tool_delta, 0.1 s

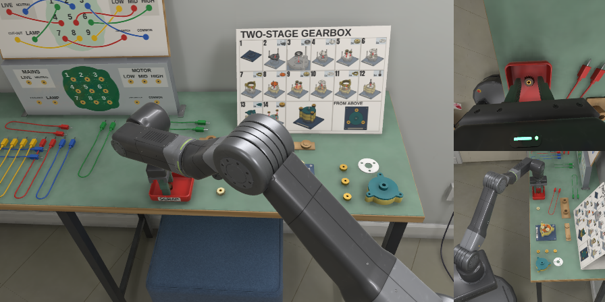R -225 841 708, 0 100 0, 5 0 100, 35. Base. Camera 861, -6 71 70, 100 8 0

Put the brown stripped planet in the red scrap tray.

R500500498 B500500500
